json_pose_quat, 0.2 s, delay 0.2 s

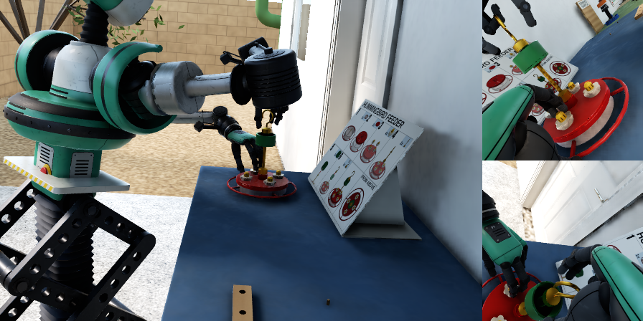R 459 -216 203, 3 0 -100, 99 15 3, 61, tips 15 9 124, 23 85 125, 6 85 126, -10 40 66, -21 39 59. L 485 -143 42, -8 -50 -86, 14 85 -50, 63, tips 15 -9 124, 24 -88 126, 6 -88 125, -10 -40 66, -21 -39 59. Base. Camera -546 -1076 463, 70 66 -27, 70 -71 7
{"right": {"position": [0.459, -0.216, 0.203], "rotation": [0.010, 0.651, 0.759, 0.011], "gripper": 0.061, "thumb": [0.015, 0.009, 0.124], "index": [0.023, 0.085, 0.125], "middle": [0.006, 0.085, 0.126], "ring": [-0.010, 0.040, 0.066], "little": [-0.021, 0.039, 0.059]}, "left": {"position": [0.485, -0.143, 0.042], "rotation": [0.020, -0.077, -0.963, 0.259], "gripper": 0.063, "thumb": [0.015, -0.009, 0.124], "index": [0.024, -0.088, 0.126], "middle": [0.006, -0.088, 0.125], "ring": [-0.010, -0.040, 0.066], "little": [-0.021, -0.039, 0.059]}, "base": [0.000, 0.000, 0.000]}

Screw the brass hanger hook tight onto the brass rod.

{"right": {"position": [0.458, -0.216, 0.193], "thumb": [0.015, 0.008, 0.124]}, "left": {"gripper": 0.046, "thumb": [0.015, -0.021, 0.124], "index": [0.023, -0.083, 0.126], "middle": [0.006, -0.082, 0.125], "ring": [-0.010, -0.040, 0.063], "little": [-0.021, -0.039, 0.057]}}
